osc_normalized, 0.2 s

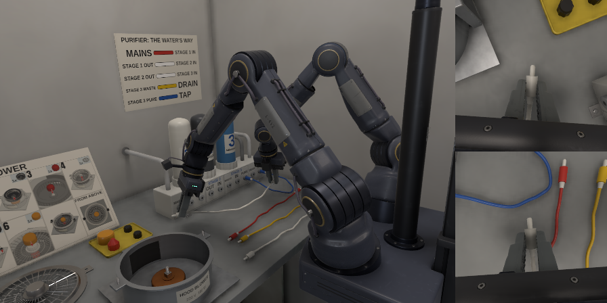R 464 -142 85, 8 -33 -94, -97 -24 0, 13. L 541 246 84, 16 31 -94, 89 -45 0, 13. Base. Camera -203 792 528, 67 -69 -27, -73 -68 -6

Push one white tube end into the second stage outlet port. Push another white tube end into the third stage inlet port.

[0.044, 0.004, 0.057, -0.001, 0.006, 0.220, 1.00, 0.006, -0.066, 0.056, -0.001, 0.000, -0.198, 1.00, 0.000, 0.000, 0.000]
